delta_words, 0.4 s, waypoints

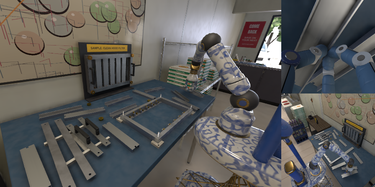R 451 376 1026, 1 100 0, -85 1 -52, 0, tips 0 -9 146, 5 4 145, -6 4 145. Base. Camera 1301, 3 39 92, 100 -7 0

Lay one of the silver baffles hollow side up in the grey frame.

R left 56 up 38 near 63 ccw 4 tipright 2 open 9t500516491i481488485m517489487
